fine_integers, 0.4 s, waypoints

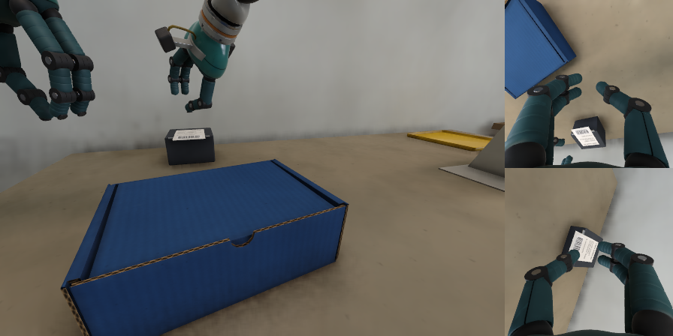R 635 135 954, 50 55 -67, 46 49 74, 26, tips 0 -22 146, 12 21 147, -12 21 147. L 451 238 954, -3 -12 -99, 21 97 -12, 20, tips 0 19 145, 12 -18 147, -12 -18 146. Base. Head 0 22. Camera 192 1 977, 93 0 -37, 0 -100 0
63542,13507,95386,9598,24492,10875,2615,0,-2221,14568,1151,2114,14659,-1152,2093,14669,45138,23753,95386,-3372,-31052,1883,2039,0,1939,14544,1151,-1786,14668,-1151,-1835,14628,0,0,0,-14,3829

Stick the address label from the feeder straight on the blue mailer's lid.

63533,13417,95398,9604,24485,10878,2637,0,-2170,14609,1151,2126,14698,-1152,2167,14695,45127,23660,95414,-3373,-31066,1878,2044,0,1933,14549,1152,-1795,14604,-1151,-1847,14623,704,1007,-286,-5,3828
